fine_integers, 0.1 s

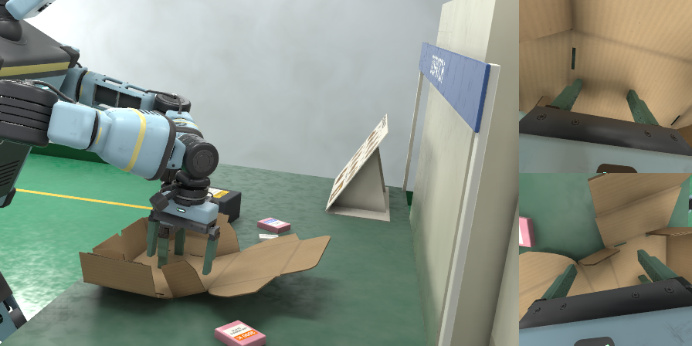R 587 -152 87, -9 1 -100, -99 11 9, 110. L 509 19 15, 0 0 -100, -3 -100 0, 81. Base. Camera 961 -1236 552, -20 95 -24, 97 23 9
58737,-15243,8655,20521,-22963,-962,11000,50926,1914,1478,-31402,516,20,8149,0,0,0

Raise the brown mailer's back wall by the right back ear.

58929,-15297,8520,20510,-22956,-990,11000,50927,1902,127,-31343,507,89,8274,1,-1,0
